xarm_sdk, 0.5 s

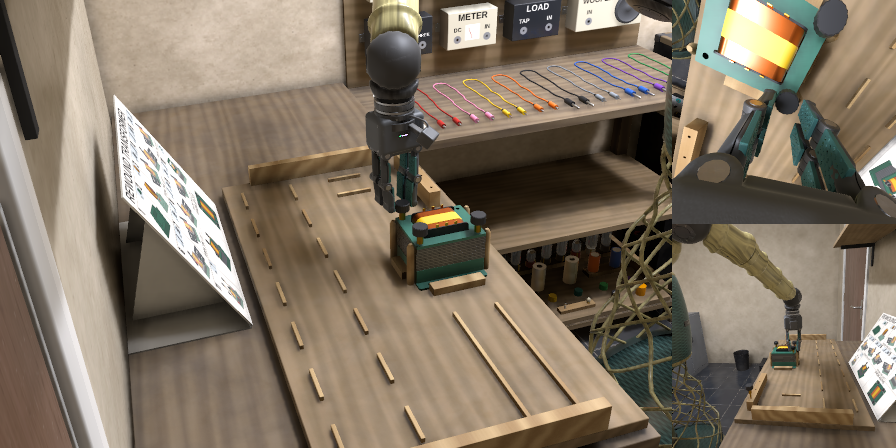R 737 -176 135, 0 0 -100, 100 -8 0, 29. Camera 1353 738 728, -41 -76 -51, -86 50 -5
arm.set_servo_cartesian([737.2, -176.1, 134.9, -179.9, -0.1, 85.1])
arm.set_gripper_position(220)

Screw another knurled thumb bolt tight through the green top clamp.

arm.set_servo_cartesian([735.1, -136.1, 134.8, -180.1, 0.0, 85.0])
arm.set_gripper_position(208)
